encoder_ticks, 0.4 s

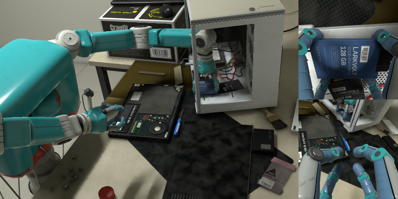R joints 126 52 -117 138 162 33 71, 388 28 216, 37 85 -37, 73 -51 -45, 26, tips 0 -19 123, 20 0 123, 0 20 123, -20 0 123. L joints 57 60 -33 71 71 -101 -13, 549 456 52, -3 -1 -100, -89 46 2, 97, tips 0 57 123, 58 0 124, 0 -53 123, -54 0 123. Torso joints 276. Camera 906 -751 936, -37 72 -59, 92 36 -14
3477,2637,718,3613,3893,2423,2857,26,0,-19,123,20,0,123,0,20,123,-20,0,123,2700,2728,1669,2851,2861,896,1904,97,0,57,123,58,0,124,0,-53,123,-54,0,123,276

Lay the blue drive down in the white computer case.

3477,2636,718,3611,3893,2422,2857,26,0,-19,123,19,0,123,0,20,123,-20,0,123,2705,2713,1661,2815,2858,900,1886,82,0,47,124,44,5,125,0,-42,123,-39,4,123,276
